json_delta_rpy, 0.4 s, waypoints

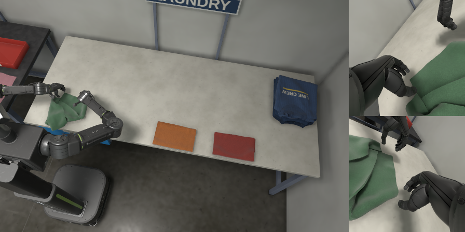R 516 -92 882, -1 0 -100, 80 60 -1, 31, tips 13 19 104, 18 62 105, 3 64 105, -11 65 102, -23 66 92. L 542 94 879, 0 0 -100, -96 27 0, 40, tips 13 -13 104, 18 -66 105, 3 -66 105, -10 -66 102, -23 -68 92. Base. Camera -279 -820 2467, 45 6 -89, 18 -98 2

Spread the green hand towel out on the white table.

{"right": {"position": {"x": 8.8, "y": 9.2, "z": -39.2}, "rotation": {"roll": 0.5, "pitch": -0.4, "yaw": 17.2}, "grip": 0.44, "thumb": {"thumb_x": -0.6, "thumb_y": -3.7, "thumb_z": -0.2}, "index": {"index_x": 0.0, "index_y": 1.9, "index_z": 0.0}, "middle": {"middle_x": 0.0, "middle_y": -0.4, "middle_z": 0.0}, "ring": {"ring_x": 0.0, "ring_y": -0.4, "ring_z": 0.0}, "little": {"little_x": 0.0, "little_y": -0.3, "little_z": 0.0}}, "left": {"position": {"x": 8.7, "y": -3.5, "z": -42.4}, "rotation": {"roll": 0.0, "pitch": 0.1, "yaw": -2.5}, "grip": 0.51, "thumb": {"thumb_x": 0.1, "thumb_y": 0.3, "thumb_z": 0.0}, "index": {"index_x": 0.0, "index_y": 0.7, "index_z": 0.0}, "middle": {"middle_x": 0.0, "middle_y": -0.1, "middle_z": 0.0}, "ring": {"ring_x": 0.0, "ring_y": 0.7, "ring_z": 0.0}, "little": {"little_x": 0.0, "little_y": -0.4, "little_z": 0.2}}}
